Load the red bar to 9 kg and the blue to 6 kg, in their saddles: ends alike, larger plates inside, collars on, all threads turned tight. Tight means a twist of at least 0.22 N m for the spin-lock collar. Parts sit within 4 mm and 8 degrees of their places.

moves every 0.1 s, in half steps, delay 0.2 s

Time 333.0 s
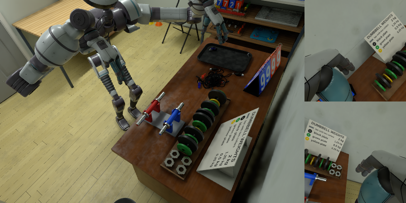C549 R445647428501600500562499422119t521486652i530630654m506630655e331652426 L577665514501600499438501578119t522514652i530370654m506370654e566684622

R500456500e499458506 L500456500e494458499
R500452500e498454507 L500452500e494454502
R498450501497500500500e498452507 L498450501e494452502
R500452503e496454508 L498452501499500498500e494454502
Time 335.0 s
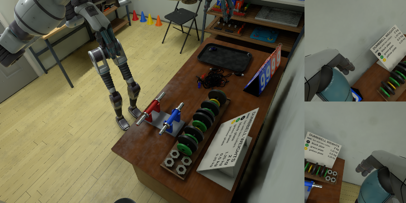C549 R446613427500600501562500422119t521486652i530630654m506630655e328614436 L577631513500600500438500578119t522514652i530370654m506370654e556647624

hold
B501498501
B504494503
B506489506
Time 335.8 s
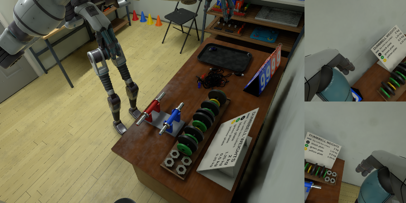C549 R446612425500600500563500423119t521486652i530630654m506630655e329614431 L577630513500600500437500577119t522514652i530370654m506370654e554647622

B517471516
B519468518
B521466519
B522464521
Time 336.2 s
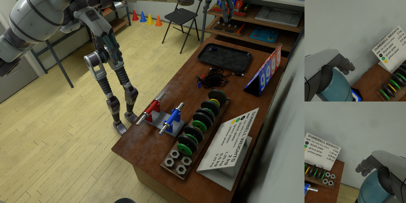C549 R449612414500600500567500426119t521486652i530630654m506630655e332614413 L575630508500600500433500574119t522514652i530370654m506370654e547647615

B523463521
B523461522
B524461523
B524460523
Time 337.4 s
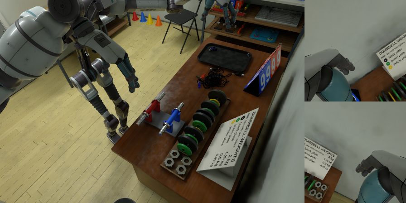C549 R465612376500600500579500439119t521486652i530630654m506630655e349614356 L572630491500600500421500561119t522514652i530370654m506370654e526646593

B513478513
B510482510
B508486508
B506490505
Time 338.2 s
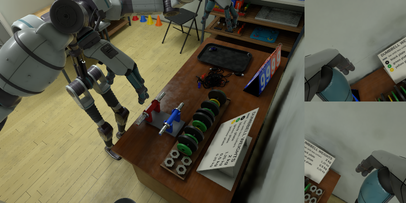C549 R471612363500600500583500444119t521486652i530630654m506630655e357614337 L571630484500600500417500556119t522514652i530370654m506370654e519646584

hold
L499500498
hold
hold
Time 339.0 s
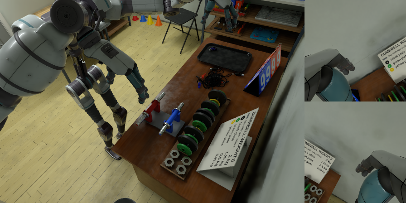C549 R471612364500600500583500444119t521486652i530630654m506630655e357614338 L571630485500600500417500556119t522514652i530370654m506370654e519646584

E489555
E485575
E485574
E489552
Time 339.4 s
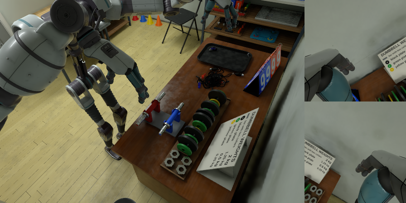C549 R471612364500600500583500444119t521486652i530630654m506630655e357614338 L571630485500600500417500556119t522514652i530370654m506370654e519646584

hold
hold
hold
hold
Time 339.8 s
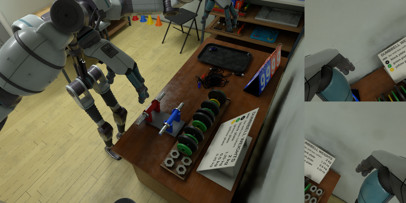C549 R471612364500600500583500444119t521486652i530630654m506630655e357614338 L571630485500600500417500556119t522514652i530370654m506370654e519646584

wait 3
R500502500
R501504502503500501500
R501506506504498500500
R501508511507496501500
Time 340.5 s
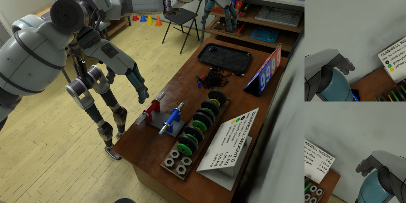C549 R471612364500600500583500444119t521486652i530630654m506630655e357614338 L571630485500600500417500556119t522514652i530370654m506370654e519646584

R500510513510496502500
R501514515512496501500e496502500
R501516520514494502500e493502499
R501516524516492501500e493506499
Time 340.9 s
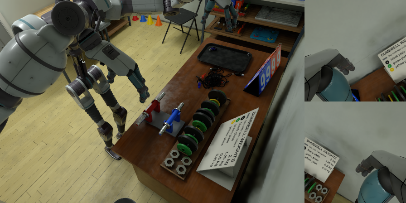C549 R471614367499600506584504446119t521486652i530630654m506630655e357615338 L571630485500600500417500556119t522514652i530370654m506370654e519646584

R501518529521492501500e493508499
R500518531523492502500e493510499
R499518534526492503500e493510499
R498516537528492502500e491512500
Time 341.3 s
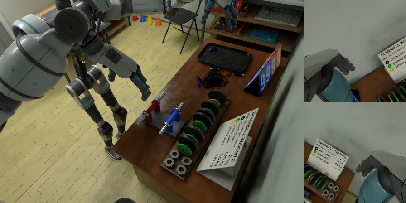C549 R471618373497598518587512451119t521486652i530630654m506630655e356616337 L571630485500600500417500556119t522514652i530370654m506370654e519646584

R497516539530492503500e488512499
R496514542534492501500e488514499
R495510545537494502500e488516499
R494504547539494503500e487514500
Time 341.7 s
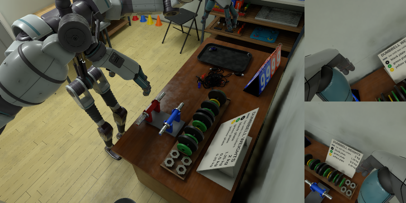C549 R471621383493591540589524462119t521486652i530630654m506630655e353619337 L571630485500600500417500556119t522514652i530370654m506370654e519646584

R493498548541494502500e487514500
R493496548544494503500e487518500
R492488546548496503500e487518500
R493478544551498504500e482516500
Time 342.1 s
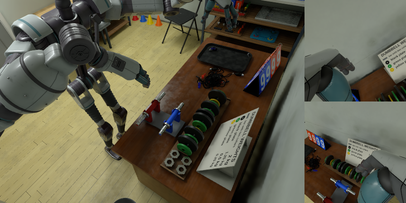C549 R469621393490579561590533472119t521486652i530630654m506630655e352621337 L571630485500600500417500556119t522514652i530370654m506370654e519646584

R494474538554500505500e482518500
R494466534554500505500e482518500
R495458527556502506500e480518501
R498454519559504507500e480518501
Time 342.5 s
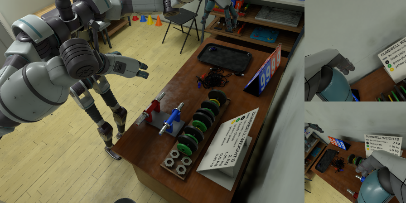C549 R468615403487552585589543487119t521486652i530630654m506630655e349625337 L571630485500600500417500556119t522514652i530370654m506370654e519646584

R502448508562506507500e479520502
R505442497563508509500e479518502
R508438485563510511500e479518502
R511440472566510512500e479520502
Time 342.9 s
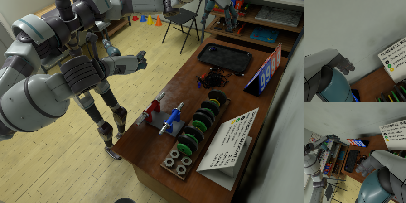C549 R468601406489507599586550506119t521486652i530630654m506630655e344629337 L571629485500600500417500556119t522514652i530370654m506370654e519646584

R521442461568514516500e481520503
R541448451572516520500e490520503
R574466450579520533500e510522502
R611496459583522546500e534524501
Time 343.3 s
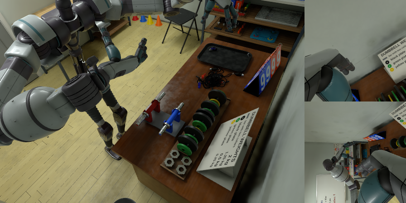C549 R471588400497467594583552521119t521486652i530630654m506630655e341632338 L571629485500600500417500556119t522514652i530370654m506370654e519647584

R638526472582520553500e552524501
R648556483578520559500e563522502
R647584490574520564500e564520504
R636606495571520567500e565518506
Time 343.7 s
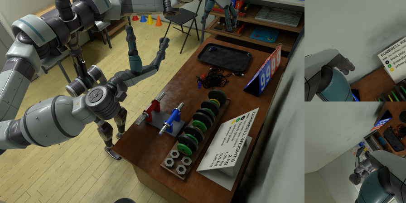C549 R496587391527425561569559542119t521486652i530630654m506630655e347636338 L571630485500600500417500556119t522514652i530370654m506370654e519646584

R623618500569520568500
R605622504567520567500
R583606506564520562500
R560580504561522557500
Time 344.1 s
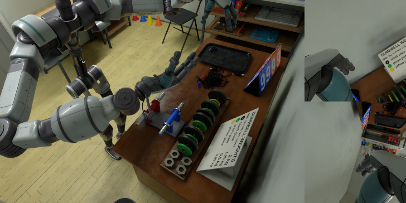C549 R525609388568428516548559565119t521486652i530630654m506630655e361641339 L571630485500600500417500556119t522514652i530370654m506370654e519646584

R538554501560524549500
R521538501557526543500e528510506
R507532501557526539500e525508505
R498528501556528537500e523506506
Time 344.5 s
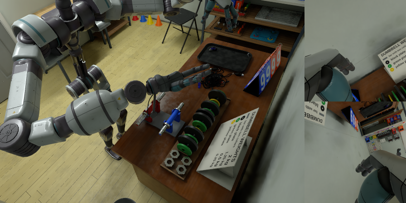C549 R537626386589459478540543581119t521486652i530630654m506630655e370644341 L572630485500600500417500556119t522514652i530370654m506370654e519646584

R494538501556528537500
R491550495555528540500
R491570487556528546500
R492578479550524547500
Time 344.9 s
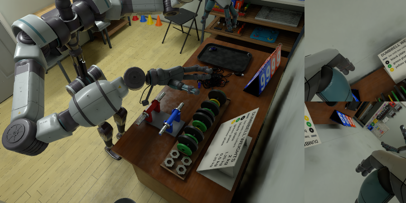C549 R536634385587498451548521585119t521486652i530630654m506630655e375647343 L571629485500600500417500556119t522514652i530370654m506370654e519646584

R494578479540518545500
R490574480535512543500
R488564488533510540500
R483558493532508538500
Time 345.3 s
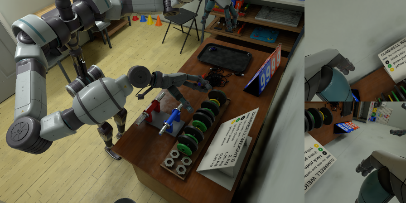C549 R534652381573541445556510582119t521486652i530630654m506630655e379645343 L571630485500600500417500556119t522514652i530370654m506370654e519646584

R479550499530508539500
R477542503529506537500e516482501
R475538508528506533500e514482502
R475532508527506531500e512482501
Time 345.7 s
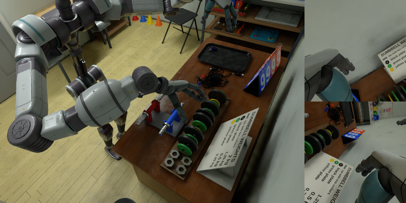C549 R529665380554570454559508581119t521486652i530630654m506630655e382642344 L571630485500600500417500556119t522514652i530370654m506370654e519646584

R474522511526504530500e513482503
R472518511524502531500e512486501
R473514513522502527500e512488501
R476510514521502525500e512488501
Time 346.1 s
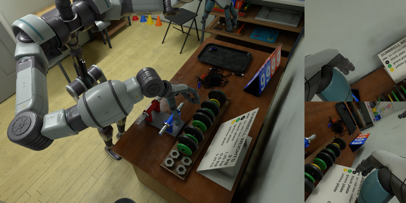C549 R522673383533589469560506580119t521486652i530630654m506630655e385638344 L571629485500600500417500556119t522514652i530370654m506370654e519646584

R478502513520500523500e510486502
R480500514520500522500e510488502
R480498514518500518500e507490501
R481498512517500516500e505490502
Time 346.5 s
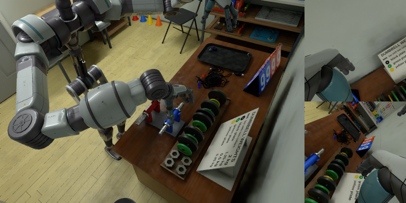C549 R517674386519596481559504581119t521486652i530630654m506630655e387636344 L571630485500600500417500556119t522514652i530370654m506370654e519646584

R485494510514500515500e505490502
R485494510513500513500e507492501
R487496509512500512500e504496500
R490494507509500509500e503496501
